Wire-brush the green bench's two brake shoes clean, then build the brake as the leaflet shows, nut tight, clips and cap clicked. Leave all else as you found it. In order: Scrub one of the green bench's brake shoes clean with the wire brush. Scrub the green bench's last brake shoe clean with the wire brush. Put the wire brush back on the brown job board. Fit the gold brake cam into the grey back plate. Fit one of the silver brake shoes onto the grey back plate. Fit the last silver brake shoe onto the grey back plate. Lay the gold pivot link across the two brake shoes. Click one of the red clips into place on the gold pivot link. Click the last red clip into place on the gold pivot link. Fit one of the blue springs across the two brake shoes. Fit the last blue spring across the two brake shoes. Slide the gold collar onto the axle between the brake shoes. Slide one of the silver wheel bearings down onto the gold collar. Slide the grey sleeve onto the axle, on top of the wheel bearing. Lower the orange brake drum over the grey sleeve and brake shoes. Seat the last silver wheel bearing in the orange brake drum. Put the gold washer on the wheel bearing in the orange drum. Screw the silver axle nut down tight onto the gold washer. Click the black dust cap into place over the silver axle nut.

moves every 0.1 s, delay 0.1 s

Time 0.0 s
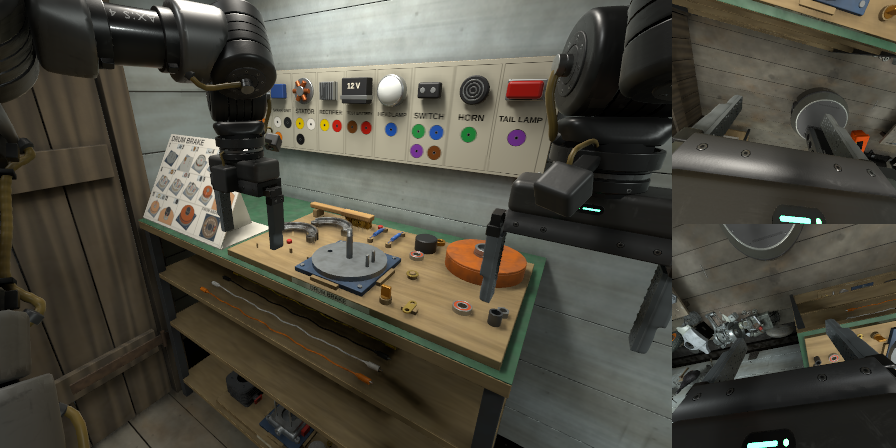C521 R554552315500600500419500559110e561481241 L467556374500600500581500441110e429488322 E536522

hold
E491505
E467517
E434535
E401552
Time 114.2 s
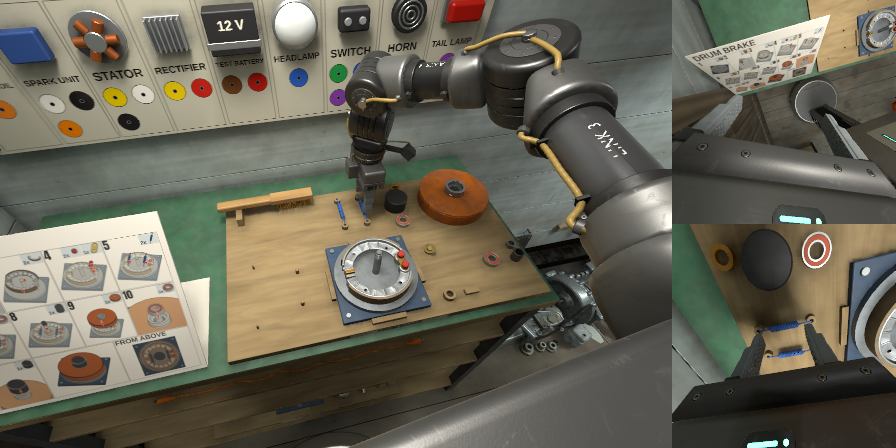C550 R519645388499600500523501403056e562551351 L396538282509597520596496474110e379480203 E482550

hold
hold
R500506500
R500512500499501500500
R501514500
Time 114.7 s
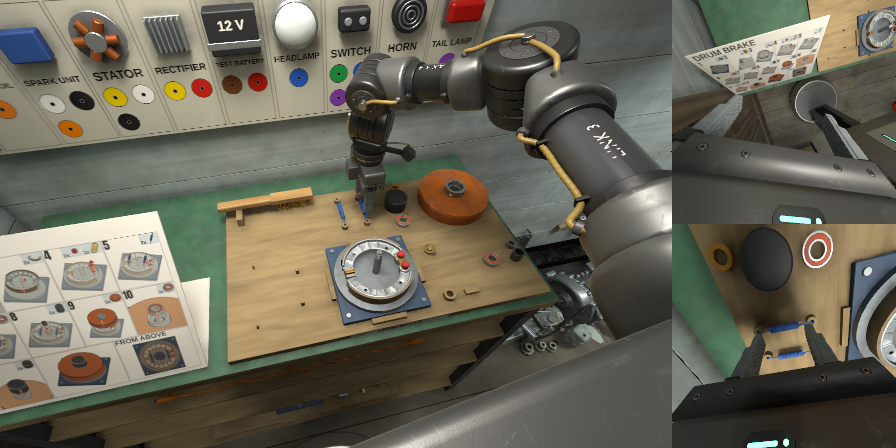C550 R519646388499600500523501403056e562552351 L396538282509597520596496474110e379480203 E482550

R501512500
R500508499
R499504500
hold
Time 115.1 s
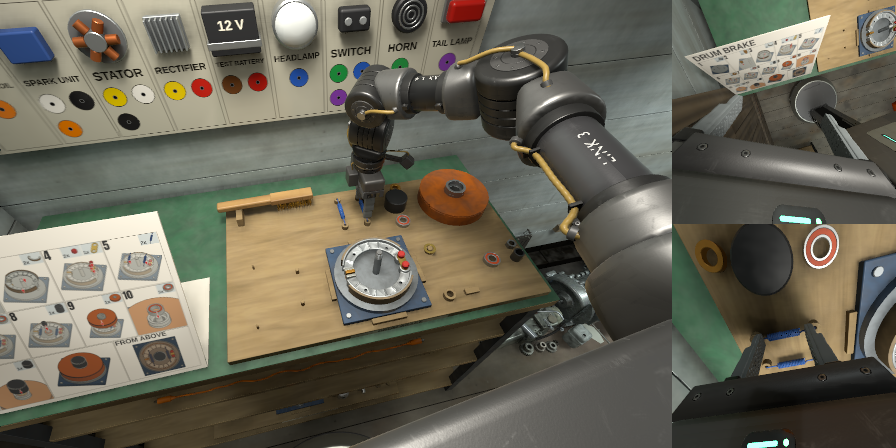C550 R519651387499600500522500402056e561555351 L396538282509597520596496474110e379480203 E482550

hold
hold
R501500500500500500460
R501500499500500500460
R500500499500500500460
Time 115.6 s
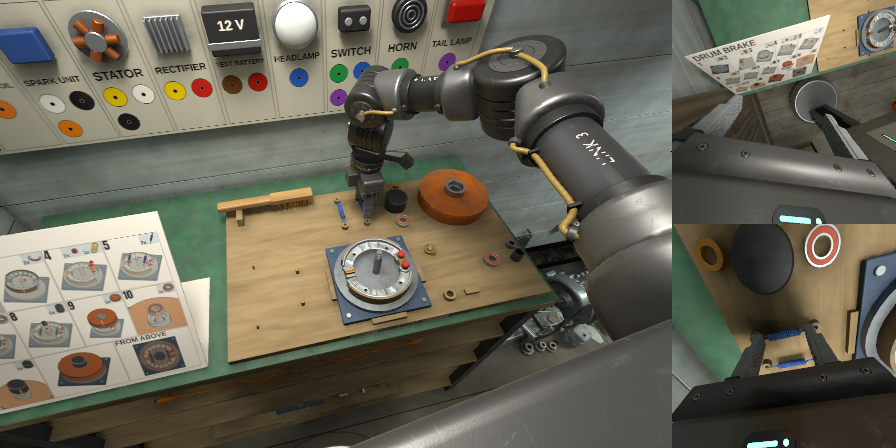C550 R519651388499600500522500402050e561556351 L396538282509597520596496474110e379480203 E482550

R500500500500500500490
R500500500500500500490
R500500500500500500490
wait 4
R500496500
R500490499
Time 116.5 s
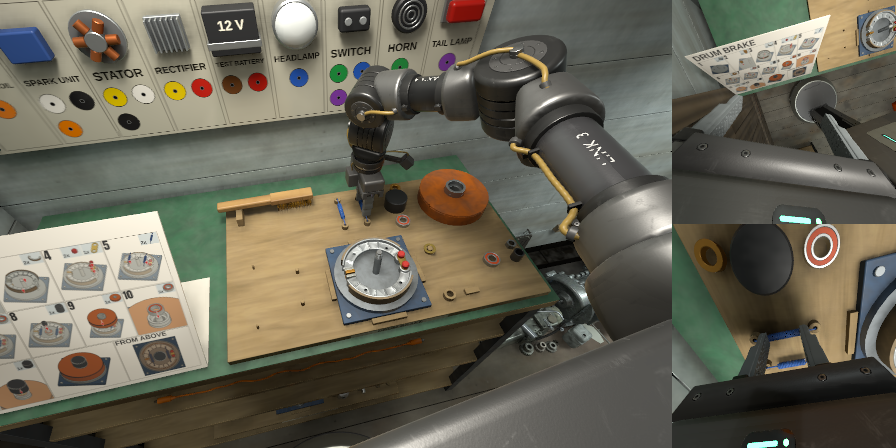C550 R519651388499600500522500402043e561556351 L396538282509597520596496474110e379480203 E482550

R501476495e508481500
R503463488e515471499
R508464476
R510471466
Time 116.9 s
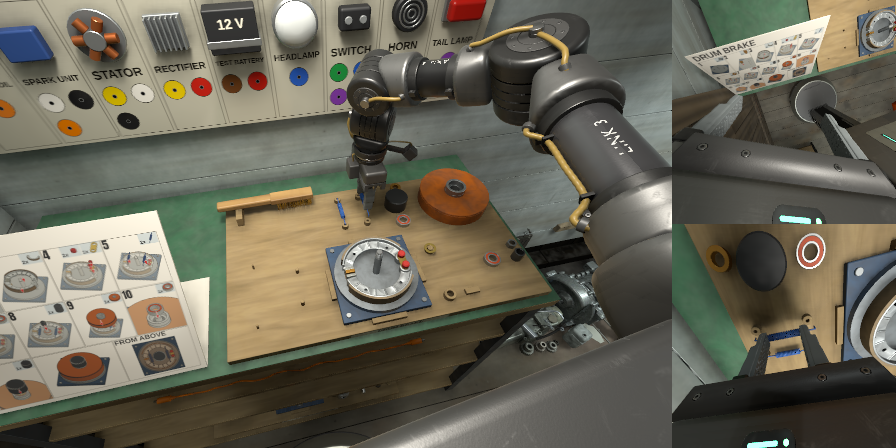C550 R519642385499600500522500402043e565548351 L396538282509597520596496474110e380480203 E482550

R512477459e528475494
R513478456e526475493
R514478453e527478492
R513478454e521475491
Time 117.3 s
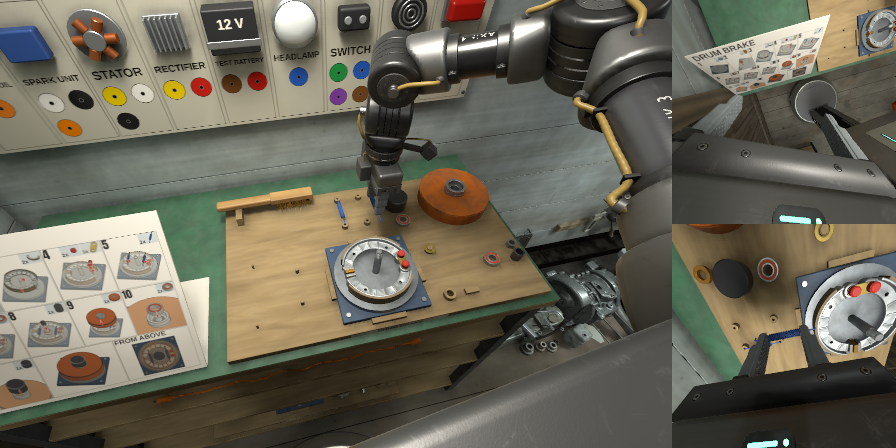C550 R524630369499600500522501402043e577538349 L396537282509597520596496474110e380480203 E482550

R513479454e518474490
R512481455e516481491
R511493462e512494495
R508508473e505506500
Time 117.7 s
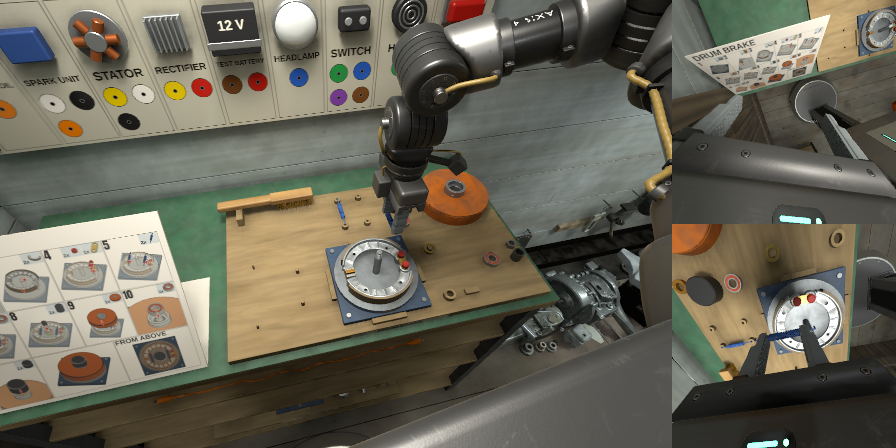C550 R530621350499600501522501402043e586528345 L396538282509597520596496474110e380480203 E482550

R504528485
R501541494
R500540499
R500529500
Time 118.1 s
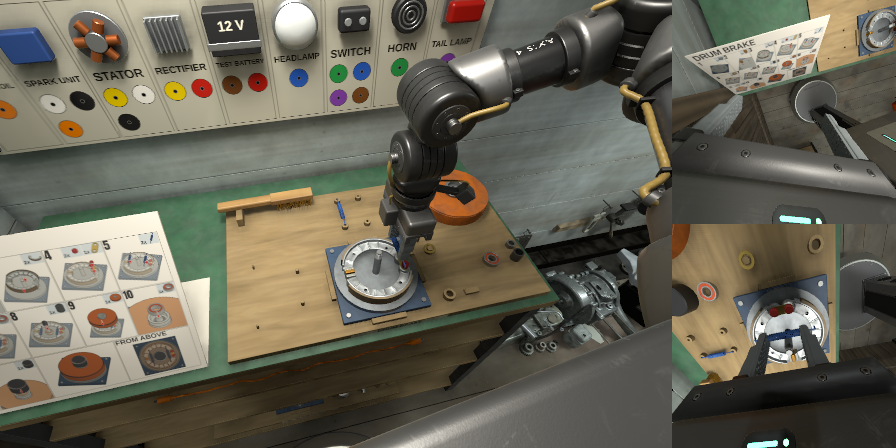C550 R532632342500600499522499402043e587536346 L396538282509597520596496474110e379480203 E482550

R501518500501501500500
R500509499
R500504499
hold
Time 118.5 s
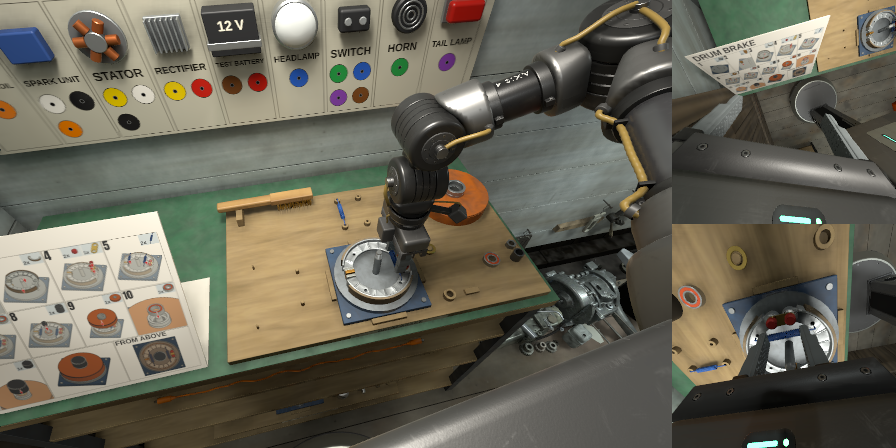C550 R532641342500600500521500402043e585543348 L396538282509597520596496474110e379480203 E482550

hold
hold
hold
hold
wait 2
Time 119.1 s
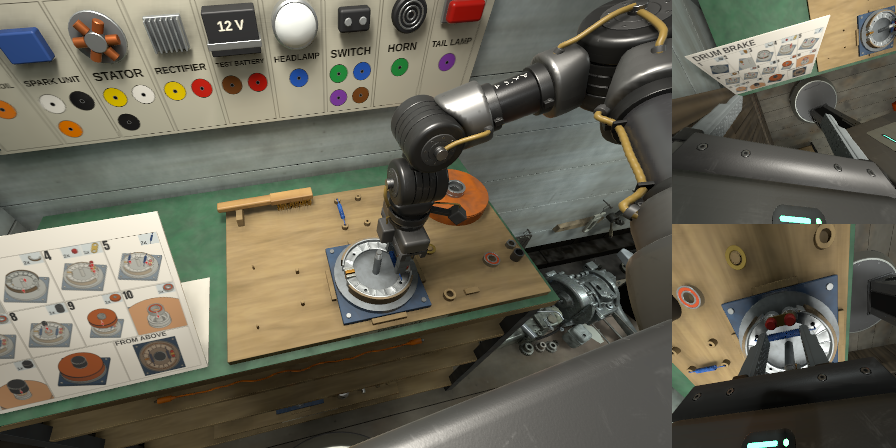C550 R532641342500600500521500402043e586543348 L396538282509597520596496474110e379480203 E482550

R499501500500499500500
R499502500500498499500
R500503500
R500503500
R500503500
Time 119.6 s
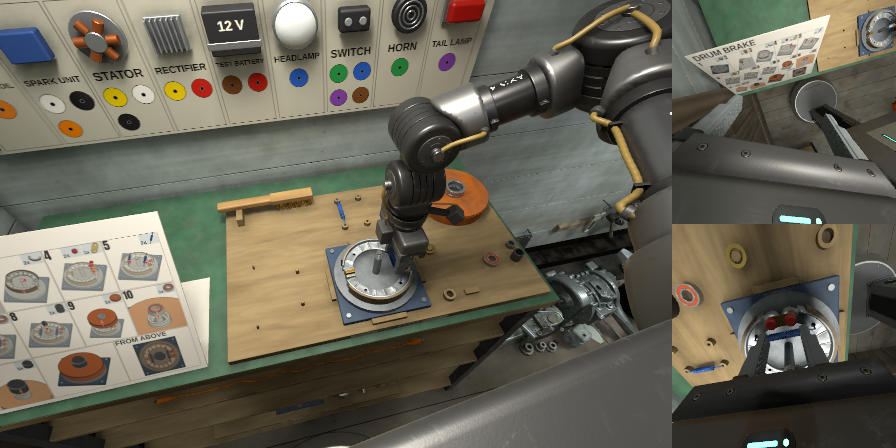C550 R532642342500600500523500403043e585544348 L396538282509597520596496474110e379480203 E482550

R500502500
R500502500
R500503500
R500503500
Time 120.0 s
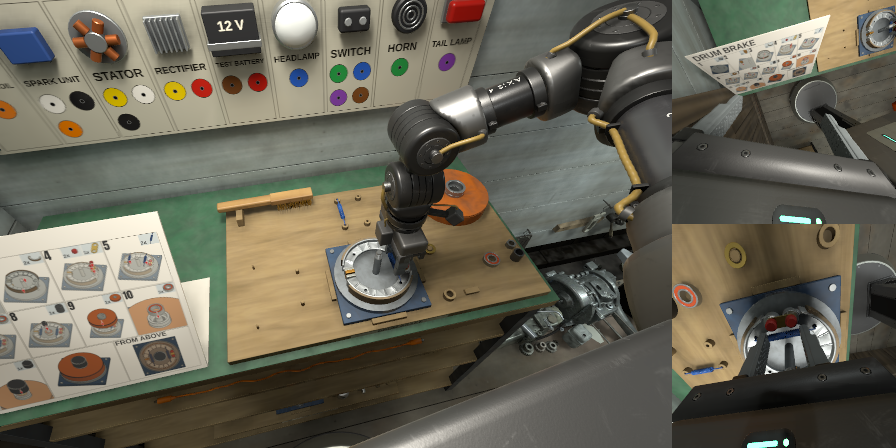C550 R532643342501600500523500403043e584544348 L396538282509597520596496474110e379480203 E482550

R500504500
R500504500
R500505500
R500506500
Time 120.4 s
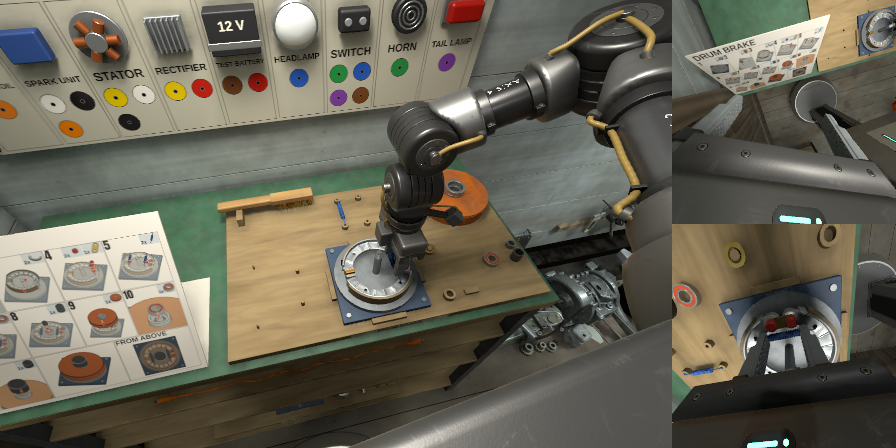C550 R532643342501600500523500403043e584545349 L396538282509597520596496474110e379480203 E482550

R500506500
R501505500
R501506500
R500507500
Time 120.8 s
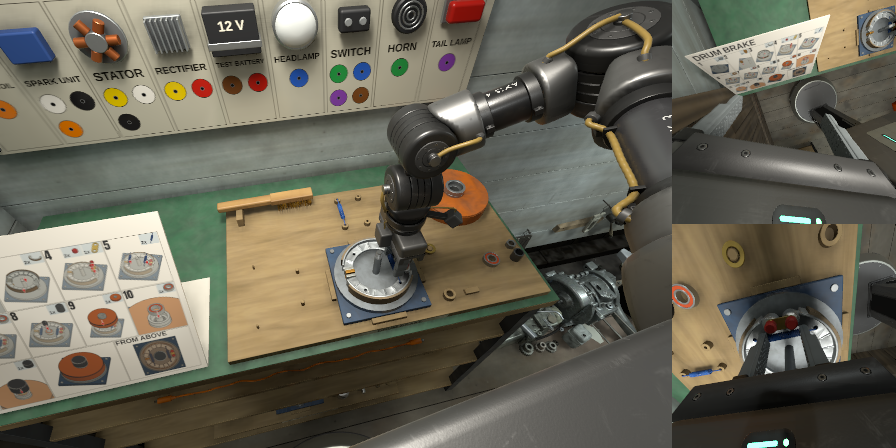C550 R532644342500600500523500403043e584546349 L396538282509597520596496474110e379480203 E482550

R500507500
hold
hold
R500504500
R500501500500500500510
